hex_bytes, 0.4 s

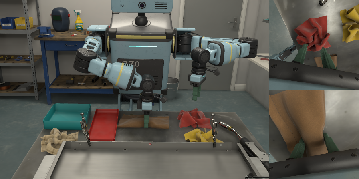R 63 642 1202, 0 100 0, -3 0 -100, 52. L 311 519 1250, 0 100 0, -49 0 -87, 40. Base. Camera 659, 0 36 93, 100 -1 0

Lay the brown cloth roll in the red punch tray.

80580C8028008008009D0800800800800800800A34800800800
